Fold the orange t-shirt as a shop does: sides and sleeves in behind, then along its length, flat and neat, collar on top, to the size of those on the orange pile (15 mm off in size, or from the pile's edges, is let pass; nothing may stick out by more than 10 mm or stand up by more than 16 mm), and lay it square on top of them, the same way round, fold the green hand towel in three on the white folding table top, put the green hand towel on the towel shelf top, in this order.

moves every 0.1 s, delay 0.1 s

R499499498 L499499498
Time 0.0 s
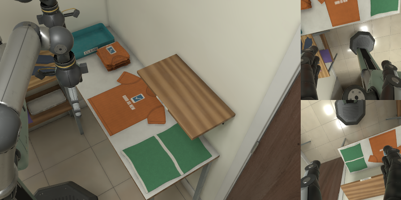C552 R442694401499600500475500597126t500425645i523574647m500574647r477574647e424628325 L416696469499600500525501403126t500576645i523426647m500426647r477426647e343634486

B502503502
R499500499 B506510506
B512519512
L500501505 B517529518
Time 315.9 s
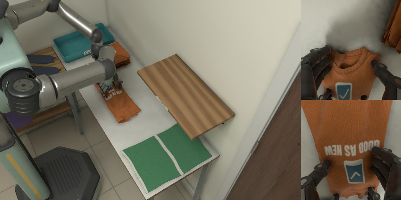C552 R448842532498600502414500449084t500449645i523550646m500550647r477550647e455730467 L434841557502600497586500552084t500552645i523450647m500450647r477450647e377726584

L499501499
hold
R500500498 Lt500500499m500500499r500500499
hold
Rr500500499
R499500499
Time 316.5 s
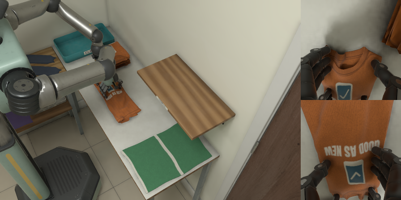C552 R448842532498600502414500449084t500449645i523550646m500550647r477550647e454731467 L433842557502600496586500552084t500552645i523450647m500450646r477450646e377726584

L500500499t500499500r500499500
Lm500500501
hold
Rt500500499m500500499
R500500499 L499501499
Rr500500501
hold
R500500498
Lt500499501r500500501
hold
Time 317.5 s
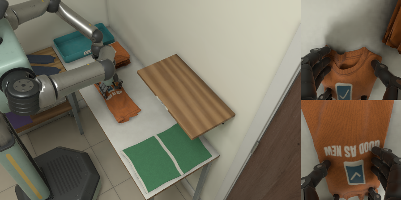C552 R448843532498600502414500449084t500448644i523550646m500550646r477550647e454731467 L433842557501600496586501552084t500552645i523450647m500450647r477450646e377726584

hold
R499500499t500497501i500502500m500502500r500502500 Lt500501500i500497499m500498500r500498500
R497500498t500493501i500505500m500505500r500506500 L497501498t500506500i500493499m500494500r500493500
R496500496t500491501i500507501m500507501r500509500 L495501497t500508500i500491500m500491500r500491500
R496500496t500492500i500506500r500508499 L495501496t500508500i500495501m500491500r500491500
R497501497i500503500m500503500r500506499 Lt500507499m500493500r500493499
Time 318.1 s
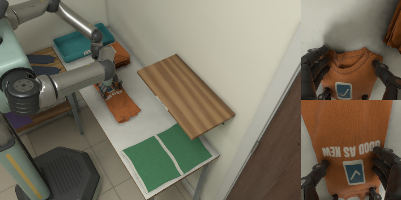C552 R448843531498600502414500449091t500444645i523553647m500553646r477553647e454731466 L433842557502600496586501552090t500554645i523446646m500447647r477447647e376726584

Rr500501500 L498500498i500501500
Rr500498500 Lr500496499
L498501499m500499499
Lr500498499
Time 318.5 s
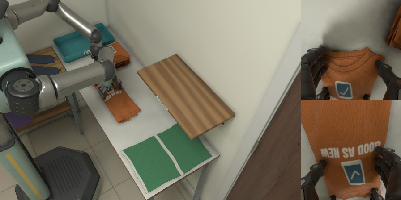C552 R447843531498600502414500449101t500439645i523557647m500557647r477559646e455731466 L432842557502600496585500552103t500561645i523443647m500440647r477441647e376726585

Rt500500499 L499501498t500495501i500501500m500499500r500501500
Lt500491501i500503500m500502501r500503500
Lt500488501i500505501m500504501r500504501
Rt500501500 Lr500504501
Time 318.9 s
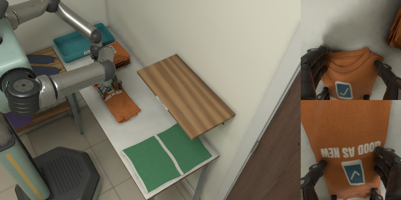C552 R447843531498600502414500449100t500439644i523557647m500557647r477558646e455731466 L432842557502600496586500552098t500557645i523445647m500441647r477443646e376726585

Lt500494501
Rt500502500 L499501499t500497500i500500499r500501500
Ri500500499 Lt500499500m500501500
R500496499t500502501 L499498499t500500499
R500488499501500500500 L499491499m500502500
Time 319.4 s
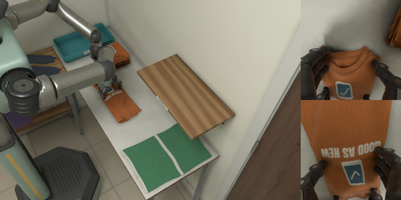C552 R447843531498600502414500449099t500440644i523557647m500557647r477558646e455732466 L432842556502600497586500552092t500552645i523448647m500442647r477444647e376726585

R499482498501501500500i500501500 L499484499501502500500t500501500
R498480497501504500500 L500481497501505500500
R499484496500504500500 L500485497500505500500t500506500i500496500m500499500r500498500
R500491498500502500500 L500492498
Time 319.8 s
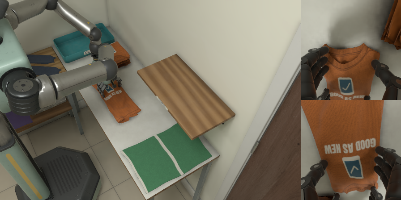C552 R447838531498600503414500450098t500441645i523557646m500557647r477558646e458728464 L432838557502600497587500550091t500553645i523447646m500444647r477445647e375723586

hold
hold
hold
R497491493500505500500t500501500i500497500m500498500r500498500 L502491496500505500500t500497500i500502500m500501500r500501500
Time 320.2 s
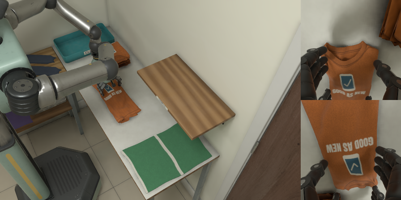C552 R447835530498600503412500453098t500442645i523558646m500557647r477558646e458727464 L432835556501600497588500547097t500557645i523444646m500443647r477443647e375722586

R493483487500511500500t500504500i500494500m500495500r500494500 L504483493500510500500t500493500i500506500m500505500r500504500
R492481483500514500500t500508500i500491500m500492500r500491500 L506481490501513500500t500490500i500509500m500508500r500507500
R491485482500514500500t500510500i500489500m500490500r500489500 L506485489501514500500t500490500i500510500m500510500r500510500
R490487484500514500500t500509499i500489500m500489500r500489500 L507488489500514500500i500511500m500511500r500511500
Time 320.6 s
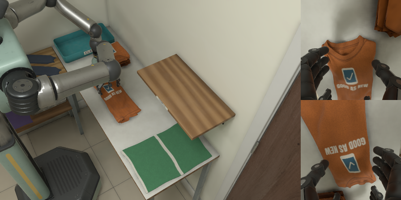C552 R445830526499600503406500465090t500445645i523552646m500553647r477552646e462725459 L433830554501600497593500536087t500552645i523449646m500447647r477447647e377719586

R490490486500514500500t500507499i500489500m500489500r500489500 L505490489500514500500t500495500i500511500m500511500r500511500
R491492486500515500500t500506500i500489500m500489500r500489500 L505491488500515500500t500495500i500511500m500512500r500511500
R490492486500516501500t500506500i500495500m500495500r500495500 L506491486500516500500t500494500i500505500m500505500r500505500
R490492485500516500500t500508500i500495500m500495500r500495500e505496493 L507492486500516500500t500493500i500504500m500505500r500505500
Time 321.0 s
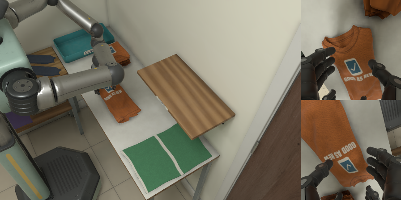C552 R440825520500600504401500486068t500454645i523539646m500540647r477539646e465725454 L436825550501600497599500514067t500545645i523462646m500461647r477460647e381715584

R489493486500515500500t500505500m500496500e504490497 L507493485500516500500t500496500r500504500
R490494486500516500500t500505500m500497500e503492498 L507493485500516500500t500495500
R490494487500517500500t500505500e503493497 L506494484500516500500t500499500i500500501m500501500r500501500
R490495488500516500500t500502500m500499500r500499500e502492499 L506495484500516500500t500496500i500502500m500502500r500502500
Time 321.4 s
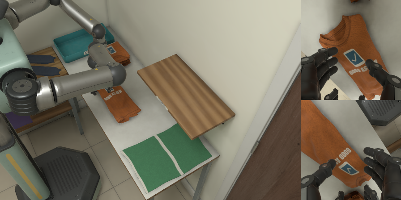C552 R436822514501600504401500511057t500460645i523534646m500535647r477535646e467723452 L439822544500600497599500489057t500540645i523465646m500465647r477465647e386713580

R489496489500516500500t500505500i500497500m500496500r500497500e501494500 L506495484500516500500t500499500i500501500m500501500r500501500
R489497490500516501500t500502500i500500501m500499500r500500501e500496501 L506496484500516500500t500498500
R490497491500516501500t500504500i500498500m500498500r500498500e500493502 L506496484500516500500t500498500
R491497492500516500500t500501500i500501500m500501500r500501500e500493502 L505497483500517500500
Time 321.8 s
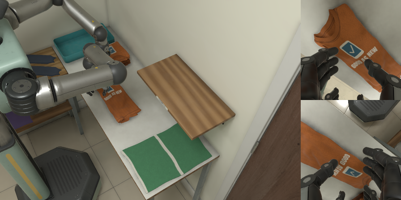C552 R432821510501600503406500535051t500464645i523533646m500533647r477533647e468720451 L442821537499600497594500466054t500538645i523466647m500466647r477466647e391711576

R491497492500516500500e499494503 L504497484500516500500
R491497492500515500500t500499500e500492502 L503497484500515500500
R491497493500515500500m500501500e499495503 L502497484500515500500
R492498494500515500500 L502497483500514499500
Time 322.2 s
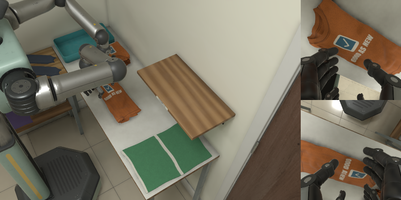C552 R428820507502600503417500556051t500465645i523534646m500533647r477534647e468717453 L444820530498600497583500444053t500536645i523466647m500466647r477466647e396709571

R492498494500514500500 L502498484500513499500
R493498494500513500500e500496501 L501498484500514500500
R494499494500512500500e498490505 L501498485500513500500
R494499495500512500500e499494503 L501499486500512500500
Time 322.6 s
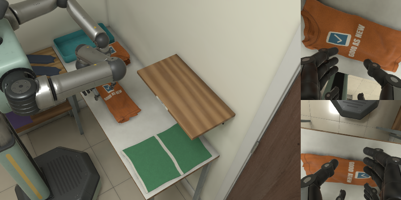C552 R425819504503600502431500573052t500464645i523534646m500534647r477534647e467716453 L445819524497600497569500427052t500536645i523466647m500466647r477466647e399708567

R494499496500511500500e499499502 L500499486500511500500
R495498497500510500500e500502500 L501498487500510500500
R495499497500509500500 L500499488500509500500
hold
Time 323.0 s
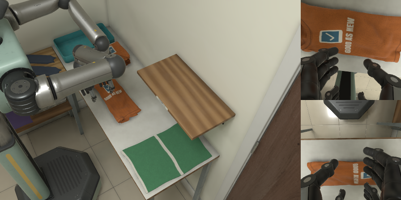C552 R423819503503600502443500582052t500464645i523534646m500534647r477534647e467715455 L445819519497600498557500418052t500536645i523466647m500466647r477466647e403707563

R499500499500501500500
hold
R499499499
B501500500
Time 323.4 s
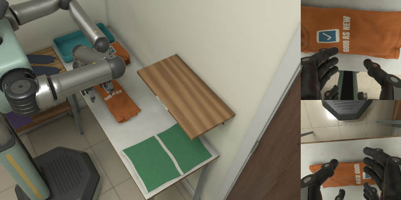C552 R422819503503600502448500586052t500464645i523534646m500534647r477534647e467715455 L445819517497600498552500415052t500536645i523466647m500466647r477466647e403707562

B507500500
B519500500
B530500500
L503502501 B537500500
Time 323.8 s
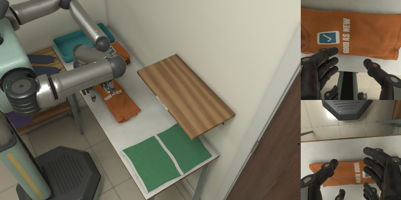C552 R424818504503600502448500586052t500464645i523534646m500534647r477534647e470715456 L447818518497600498552500415052t500536645i523466647m500466647r477466647e406707564

L502501501500501500500 B539500500
L499499499 B535500500
B525500500
B512500500
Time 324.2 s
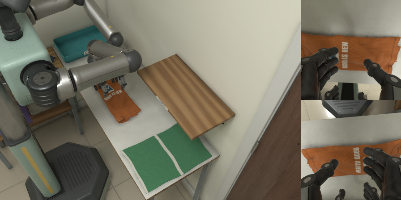C552 R440819513502600501448500586052t500464645i523534646m500534647r477534647e484715464 L463820527497600498551500414052t500536645i523466647m500466647r477466647e420707572

hold
hold
hold
hold
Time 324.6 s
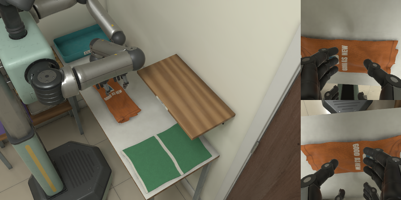C552 R441818514503600502448500586052t500464645i523534646m500534647r477534647e486715466 L464819528497600498551500414052t500536645i523466647m500466647r477466647e423707574

hold
hold
hold
hold
